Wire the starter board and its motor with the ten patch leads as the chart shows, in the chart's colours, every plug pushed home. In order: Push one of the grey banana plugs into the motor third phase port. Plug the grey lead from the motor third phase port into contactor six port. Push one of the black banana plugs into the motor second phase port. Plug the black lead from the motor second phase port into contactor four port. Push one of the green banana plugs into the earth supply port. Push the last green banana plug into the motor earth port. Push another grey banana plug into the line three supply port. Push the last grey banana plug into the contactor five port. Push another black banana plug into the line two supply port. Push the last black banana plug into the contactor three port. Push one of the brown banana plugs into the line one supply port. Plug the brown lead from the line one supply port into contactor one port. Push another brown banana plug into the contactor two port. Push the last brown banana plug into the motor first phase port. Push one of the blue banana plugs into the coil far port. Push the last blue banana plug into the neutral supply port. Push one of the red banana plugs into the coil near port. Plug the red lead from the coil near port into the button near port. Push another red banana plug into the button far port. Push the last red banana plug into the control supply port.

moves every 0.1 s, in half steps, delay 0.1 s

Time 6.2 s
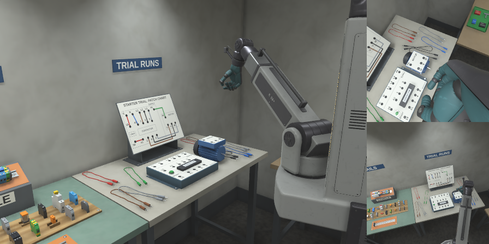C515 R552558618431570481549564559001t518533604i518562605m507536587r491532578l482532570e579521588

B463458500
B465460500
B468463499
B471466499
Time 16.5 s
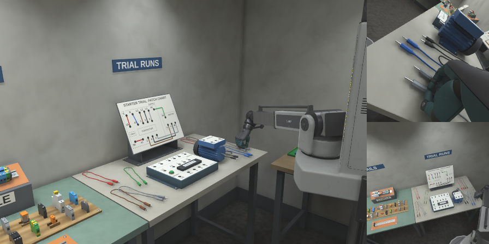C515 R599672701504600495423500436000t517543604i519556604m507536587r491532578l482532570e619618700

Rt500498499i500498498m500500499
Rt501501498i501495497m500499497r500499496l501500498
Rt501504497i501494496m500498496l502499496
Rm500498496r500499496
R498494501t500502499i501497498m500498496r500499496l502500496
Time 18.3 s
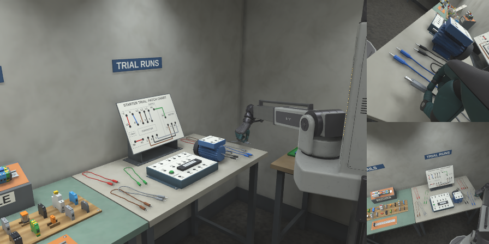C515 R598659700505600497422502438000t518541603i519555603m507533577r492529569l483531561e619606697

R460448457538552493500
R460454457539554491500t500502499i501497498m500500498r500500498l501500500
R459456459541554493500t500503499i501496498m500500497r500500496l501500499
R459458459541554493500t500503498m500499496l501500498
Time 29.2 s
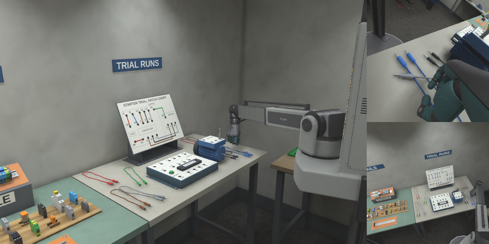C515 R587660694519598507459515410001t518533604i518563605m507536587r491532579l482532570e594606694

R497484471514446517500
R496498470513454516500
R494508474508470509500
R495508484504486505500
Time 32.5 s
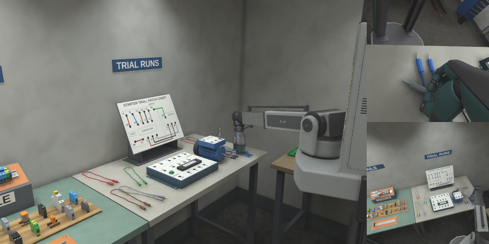C515 R591670683502598520494520402000t518540605i520554604m507536587r491532579l482532570e596612677

Rt500503497i500495496m500499497r500499496l501500498
R500496500t500502498i501496497m500498496l502499496
R500492500m500498496r500499496
R498484501m500498496r500499496l501499496
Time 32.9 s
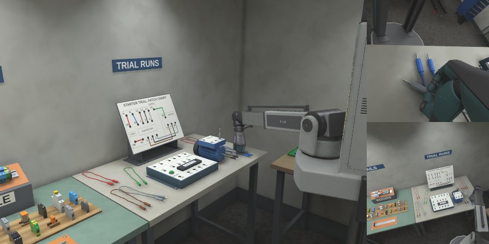C515 R591670683502598520494520402000t518539604i520553603m507535585r491531576l482531568e596612677

R497476500m500498496r500499496
R497472500m500499496r500499496l501500498
R497472500m500499497r500499496l501501498
R498480501m500500497
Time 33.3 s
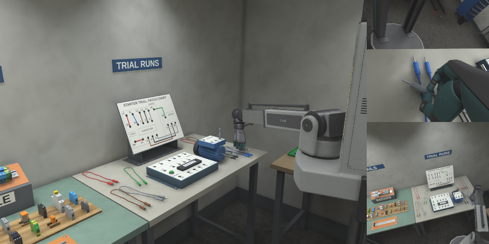C515 R591666683502598520494520402000t518539604i520553603m507533580r491530573l483530564e596608677

Rr500500497
Rr500500497
hold
hold
R499478498504510502500
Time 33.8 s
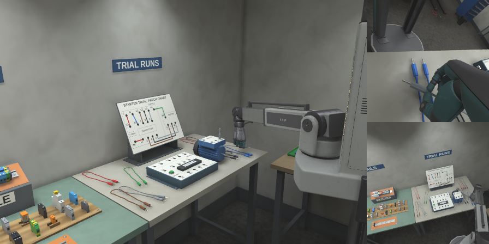C515 R591663683502598520494520402000t518539604i520553603m507533577r492529570l483531562e596606677

R499458498511522504500
R497458497519538505500
R496468495526550507500
R496472495528556509500
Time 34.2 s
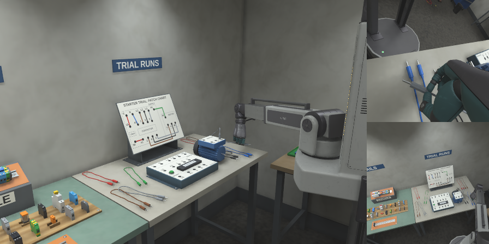C515 R591657683503596527478527406000t518539604i520553603m507533577r492529570l483531562e600599673

R497470497528556509500t500503498i501496497m500500499l501500500
R496462498526550507500t500504498i501495497m500500498r500500497l501500499
R496458498521540506500m500499496r500500496l501500498
R497472500513522503500t500505497i500494496m500499496l501500498
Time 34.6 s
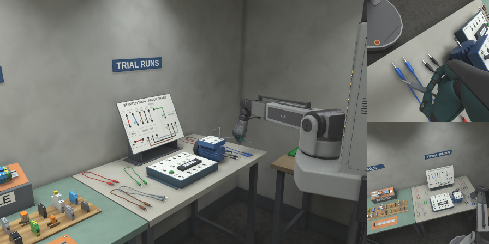C515 R591649683512589543442542430000t518540604i521553603m507533576r492529569l483531561e606592659

Rt500503498i500496497r500500496
R498500501i500497498m500501500r500500498l500500501
Rm500501502r500500499l500500502
R499500498t500503499l500500503
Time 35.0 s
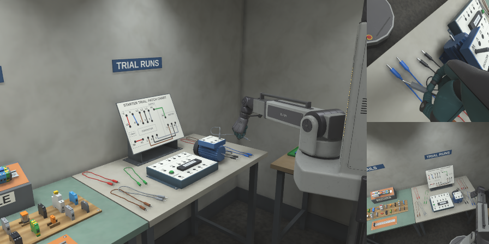C515 R591646683515587547435545438000t518539603i520552603m507532573r492529566l483531559e606589656

Rm500500502r499500500
hold
Ri501496497r500500499l501500501
B497508500
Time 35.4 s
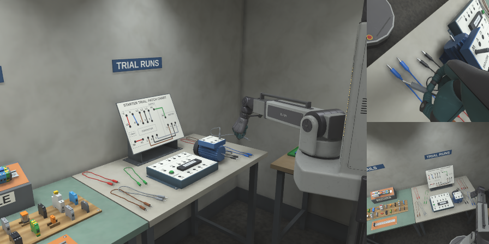C515 R591646683515587547435545438000t518539604i520552603m507533575r492529568l482531560e607589655

Rt500504498m500500499r500500498l501500500 B491519500
B487528500
Rm500500498r500500497 B487529500
Rl501500499 B490523500
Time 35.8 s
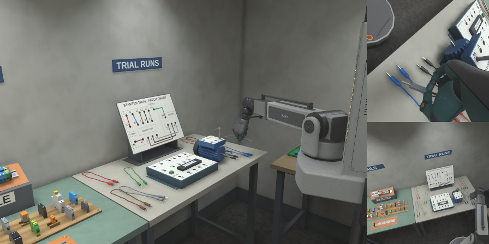C515 R591646676515587547435544438000t518540604i521552602m507533575r492529567l483531560e606589648

Rm500500498r500500497
hold
Ri500495497m500500498
Rr499500498l501500499
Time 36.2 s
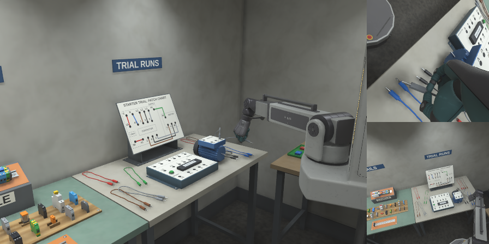C515 R591645669515587547435545438000t518540604i521552602m507533573r492529565l483531558e606589642

Rt500505498
Rm500499499
Rr500500498
Rt500505497i501495496m500500499
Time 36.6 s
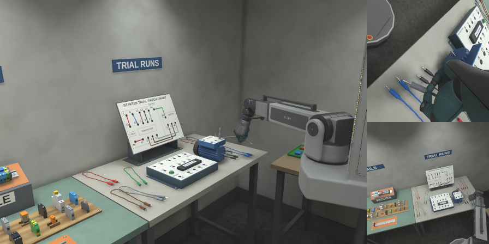C515 R591645669515587547435545438000t518540604i520552603m507533571r492529565l483531557e606589642

hold
hold
R492476493500502500500
R483454485503506500500i501494496
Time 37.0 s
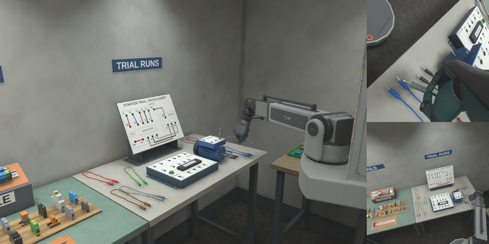C515 R591646669515587547435545438000t518540603i520552602m507533570r492529564l483530557e606589641

R466448471511522504500
R450454458519538505500t501506497
R439460454525548505500
R434468456526554507500
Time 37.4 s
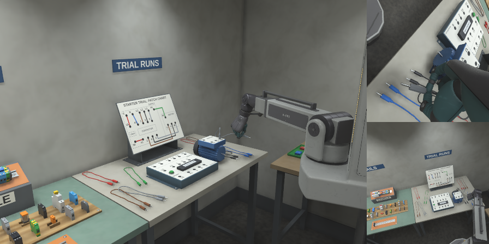C515 R585635663521584551425547453000t518540603i522551602m507533570r492529564l483530557e602581631

R426474457528556509500
R422476455530556509500
R419478447529554507500
R420482439528554509500
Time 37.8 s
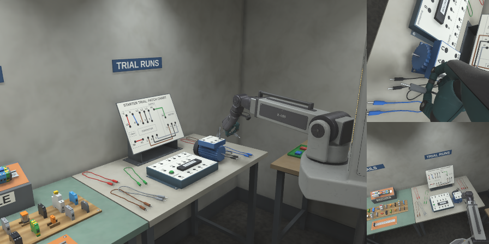C515 R570629654539574555412548497000t518540603i522551602m507533570r492529564l483530557e588579610

R427488428528556509500
R435494419529556507500
R447504412529556507500
R459512407529556510500
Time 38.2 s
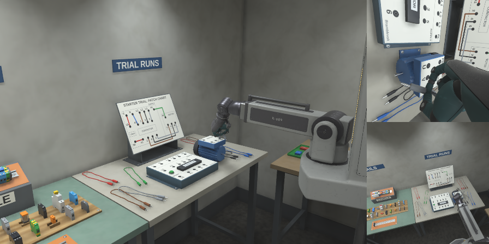C515 R555625638557566550418539542000t518540603i522551602m507533570r492529564l483530557e569581589

R476526406528556509500
R491538409526554507500
R499552419519538505500
R501558435510522502500
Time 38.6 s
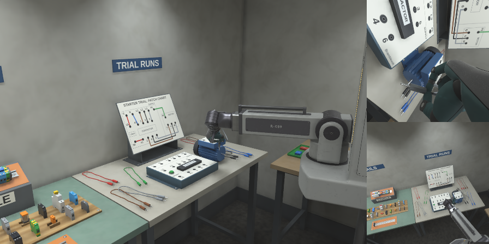C515 R550630617570560538440521578000t518540603i522551602m507533570r492529564l483530557e555590569

R503540462
hold
R500502503497502500500
hold
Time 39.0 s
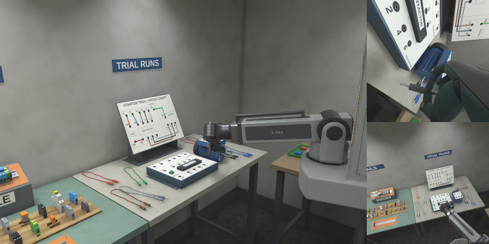C515 R550638608573560534448516584000t518540603i522551602m507533570r492529564l483530557e553598561

B501500500
B510500500
R498502501500500500500 B524500500
B535499500
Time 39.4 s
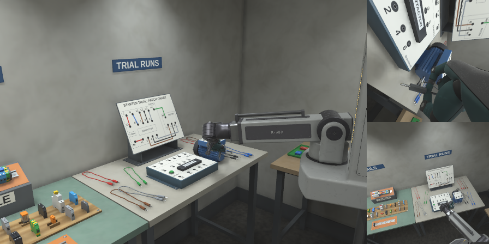C515 R549638608573560533448516584000t518540603i522551602m507533570r492529564l483530557e551598562

B536499500
B527499500
hold
hold
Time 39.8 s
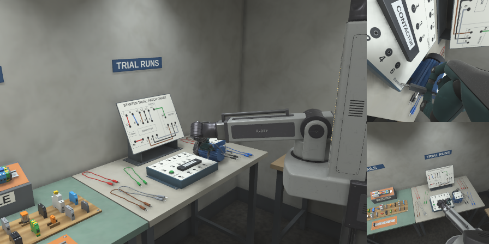C515 R535639615573560533449517584000t518540603i522551602m507533570r492529564l483530557e539598568

hold
hold
hold
B499501500
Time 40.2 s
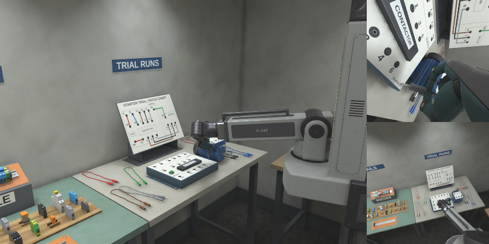C515 R536638615573560533448516584000t518540603i522551602m507533570r492529564l483530557e539598568

B496508500
B491520500
B488528500
B487529500
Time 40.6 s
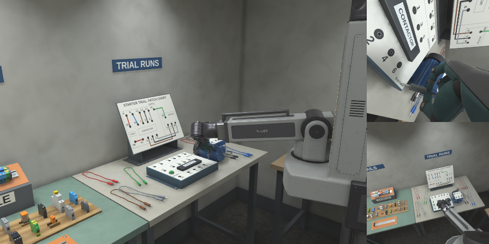C515 R536639612573560533449517584000t518540603i522551602m507533570r492529564l483530557e539598564

B490523500
hold
hold
hold
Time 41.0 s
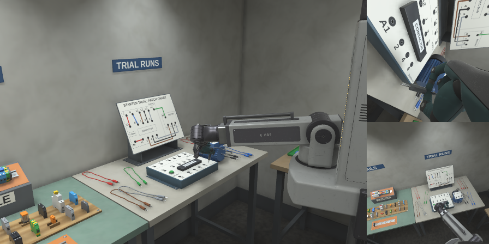C515 R536638599573560534448516584000t518540603i522551602m507533570r492529564l483530557e539598554

hold
hold
hold
hold
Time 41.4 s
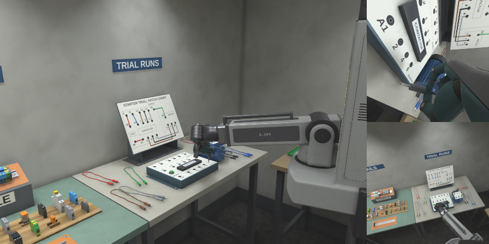C515 R536638601573560533448516584000t518540603i522551602m507533570r492529564l483530557e539598554

hold
R500468526
R504436553500502500500
R520430576504508502500
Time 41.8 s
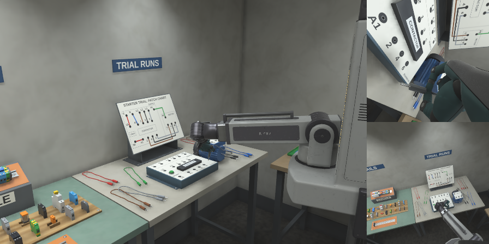C515 R536636603573560533448516584000t518540603i522551602m507533570r492529564l483530557e539596556

R540444588507512502500
R561470592508514501500
R577498592508514501500
R588522586510514502500
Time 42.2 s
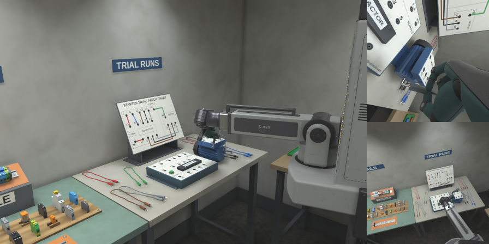C515 R546624622575560528456512589000t518540603i522551602m507533570r492529564l483530557e543587570

R590536579510516502500
R589546572508516501500
R588554565508516501500
R577562541510514502500
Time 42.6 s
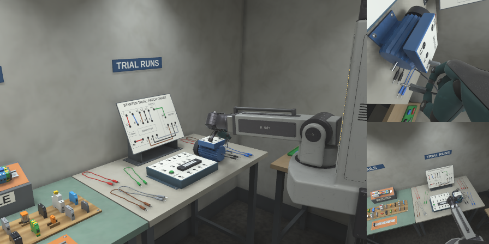C515 R563630637577560523466507594000t518540603i522551602m507533570r492529564l483530557e555594584

R552564510510514502500
R498544463510516502500
R447518425508516501500
R416502411508516501500
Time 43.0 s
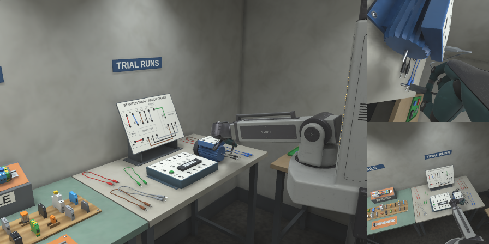C515 R572642637578559518478499598000t518540603i522551602m507533570r492529564l483530557e561605586

R405494417507516502500
R399488432507516502500
R395486446507516502500
R399494464504512502500
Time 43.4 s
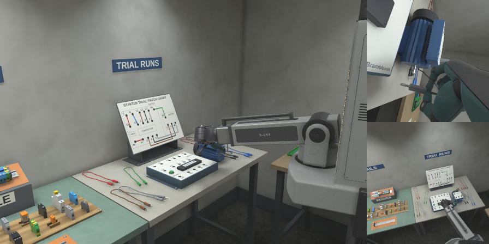C515 R552640620579560513489492599000t518540603i522551602m507533570r492529564l483530557e542606575

R413506478501508502500
R442526488500504500500
R471540493500502500500
R490530498
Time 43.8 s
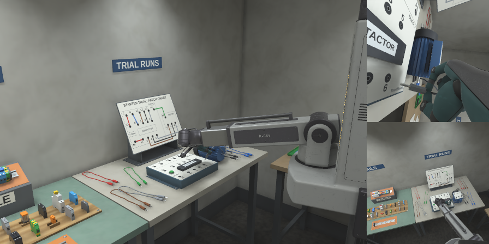C515 R536643615579560510495490599000t518540603i522551602m507533570r492529564l483530557e524608572

hold
R498502501
R498500501
hold
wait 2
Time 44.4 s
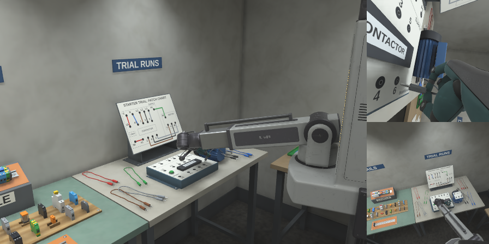C515 R536646615579560510495490599000t518540603i522551602m507533570r492529564l483530557e522611572

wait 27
R503504500508504504500
R504506499518506506500
R506508498521508506500
R506508498519506508500
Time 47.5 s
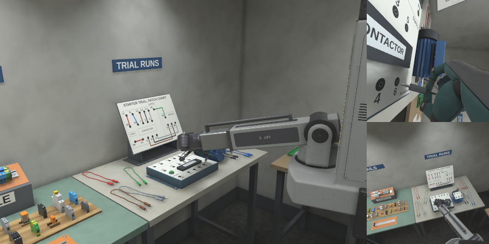C515 R536647615578561512497484599000t518540603i522551602m507533570r492529564l483530557e523612571

R503508500512504506500
R501508502
R500508503
R498508501
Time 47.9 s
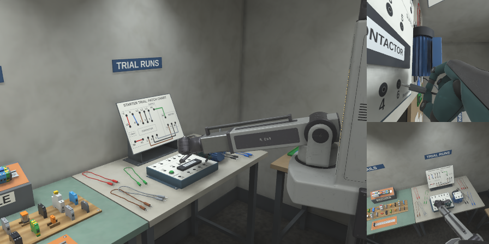C515 R537648615576563515501475597000t518540603i522551602m507533570r492529564l483530557e523615569

R498506501
R496504501
R490500500498500504500
R483496498499500508500
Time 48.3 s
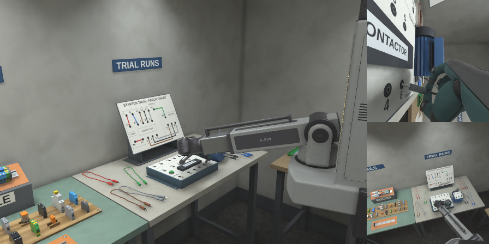C515 R537649615576563515501475597000t518540603i522551602m507533570r492529564l483530557e523616569

R479494496498500510500
R476498496496500511500
R475502497497500513500
R476508496498500510500t500506497i499494496
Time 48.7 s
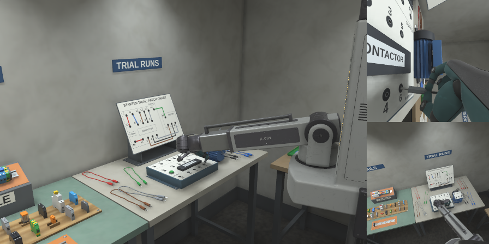C515 R533648614572568514503477597000t518541603i522552602m507533570r492529564l483530557e521613569

R486512499
R496512501500498503500
R501510502
R503510503
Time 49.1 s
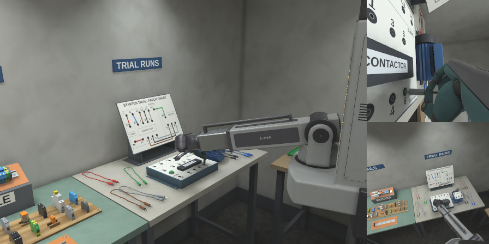C515 R530649613568572514504477597000t516541603i520552602m507533570r492529564l483530557e520612569

R500510503
R497510503
hold
R498508501
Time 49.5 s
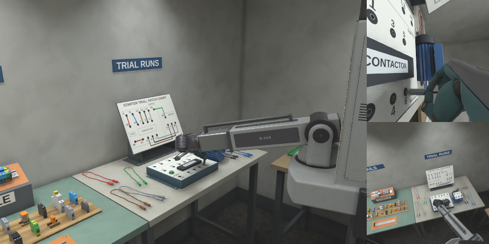C515 R530649613568572514504477597000t516541602i520552602m507533570r492529564l483530557e520612569

hold
hold
R501510504t503507497i502492495
R502514506t503512493i503488491m500500501r499500500l501500501
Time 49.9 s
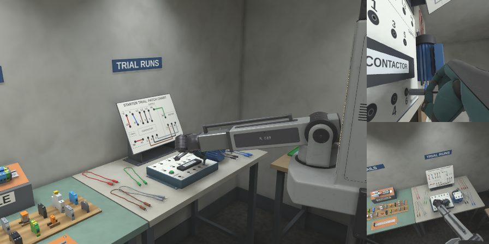C515 R530649613568572514504477597000t516541602i520552602m507533570r492529564l483530557e520613569

R502518506t504515491i504486489r499500499
R502522506
R501522504i503487491m500500499
R501522504l501501500
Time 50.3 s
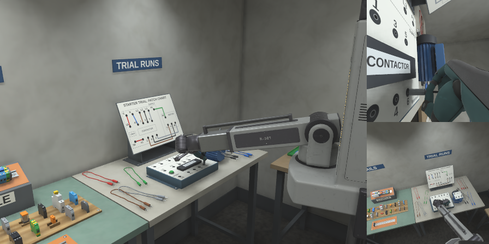C515 R530651613568572514504477597000t516542601i520551600m507533571r492529564l483530557e520614569

R502522506
R504524505
R504526505
hold
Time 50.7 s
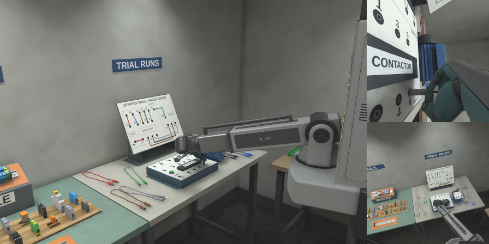C515 R530651613568572515504477597000t516542601i520551600m507533570r492529564l483531557e520614569

hold
R501508504t503512494i502489494m500500501r500500501l500500502
R500494503t502502499i500499500m500501507r500501506
R500492503t501491502i498511504m499502512l500500507
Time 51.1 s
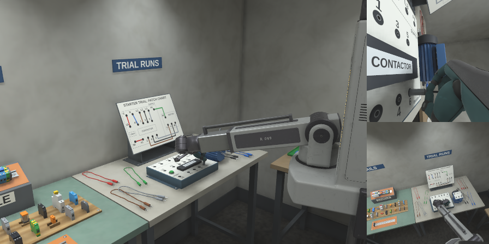C515 R530651613567572514504477597000t516542602i520551601m507533570r492529565l482531557e520614569

R501492502t501488503i497516504m499503513r499502511l500500508
Rt501488501i497517504r500501505
R504494505t501491501i497517504m500501506r500501503
R502492506500502500500t500497500i497517504m500502505r500501504l500502506
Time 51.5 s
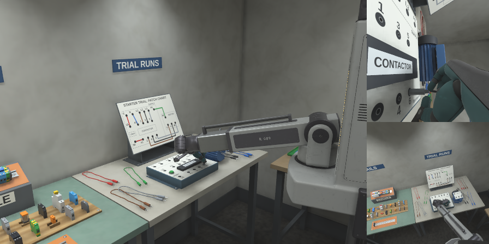C515 R529651613568572514503478597002t517530604i519558602m506535584r492530574l482531565e520613568

R501488507i497518504m500502505r500501503
R497486503t500501500i499505501l500501502
R492482499i501496500m500500501r500500501l500500502
R486472499i501493499m500499499
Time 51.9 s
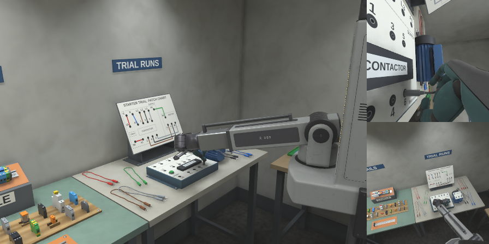C515 R529648613568572513504478597012t518528604i517573606m506537589r492532578l482532569e519612569

R484462503t500502500i500499500m500499498
R491448515497502500500t500503500i500498500
R505436532491504502500i501495499
R525436557472502497500i501495499
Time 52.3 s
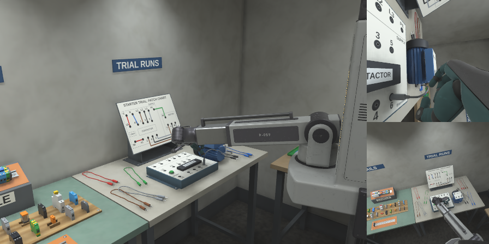C515 R527638615568572512505479598007t518530604i517569606m506536587r492531579l482532571e517604570

R545442574452498492500t500502500i501495499
R553452581440492489500i500497500
R552458577436486490500t500499499i500498499r500500499
R552460574434480494500t501505497i501493497m500499497r500499497l501500498
